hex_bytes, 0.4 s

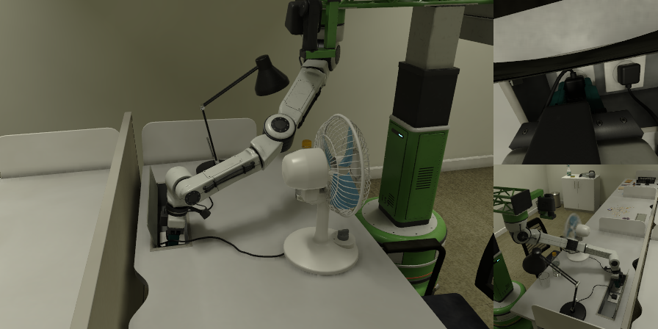R -245 770 1056, -19 98 -4, -18 1 98, 35. Camera 1473, -1 42 91, 100 2 0

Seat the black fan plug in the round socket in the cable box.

7E4806884800800800FFF
